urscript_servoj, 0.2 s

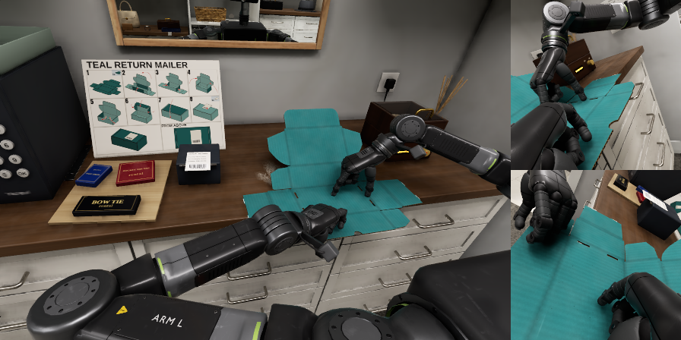R joints 85 37 -70 95 102 -72 -21, 478 -64 15, -13 3 -99, 21 98 0, 57, tips 11 -2 125, 14 96 126, 7 44 68, -10 41 60, -21 40 55. L joints 71 65 -78 138 65 -26 28, 344 51 -3, 1 -50 -86, -56 72 -42, 32, tips 15 -14 108, 16 -79 109, 6 -43 74, -10 -40 66, -21 -39 60. Torso joints 212. Base. Camera -15 356 485, 79 -21 -58, -22 -97 6
servoj([1.4871, 0.6500, -1.2189, 1.6582, 1.7854, -1.2497, -0.3736]) # right
rq_move(103) # right
set_thumb([0.011, -0.002, 0.125]) # right
set_index([0.014, 0.096, 0.126]) # right
set_middle([0.007, 0.044, 0.068]) # right
set_ring([-0.010, 0.041, 0.060]) # right
set_little([-0.021, 0.040, 0.055]) # right
servoj([1.2333, 1.1344, -1.3574, 2.4149, 1.1334, -0.4625, 0.4846]) # left
rq_move(170) # left
set_thumb([0.015, -0.014, 0.108]) # left
set_index([0.016, -0.079, 0.109]) # left
set_middle([0.006, -0.043, 0.074]) # left
set_ring([-0.010, -0.040, 0.066]) # left
set_little([-0.021, -0.039, 0.060]) # left
set_torso([0.212])
set_base([0.000, 0.000, 0.0000])

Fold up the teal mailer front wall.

servoj([1.4652, 0.6525, -1.2272, 1.6541, 1.7862, -1.2420, -0.3791]) # right
rq_move(143) # right
set_thumb([0.015, 0.002, 0.126]) # right
set_index([0.015, 0.093, 0.127]) # right
set_middle([0.006, 0.044, 0.067]) # right
set_ring([-0.010, 0.042, 0.060]) # right
set_little([-0.021, 0.040, 0.054]) # right
servoj([1.2367, 1.1313, -1.3567, 2.4111, 1.1385, -0.4640, 0.4823]) # left
rq_move(171) # left
set_base([0.000, 0.000, -0.0003])
